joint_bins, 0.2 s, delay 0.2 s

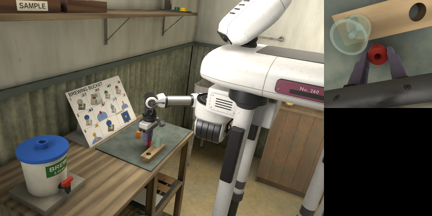R joints 85 85 -93 128 -96 90 -139, 594 -134 55, 0 1 -100, -4 100 1, 32. Torso joints 631. Base. Camera -4 817 722, 45 -80 -39, -85 -51 8

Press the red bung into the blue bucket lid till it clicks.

111 136 142 126 144 135 167 0 128 128 128 128
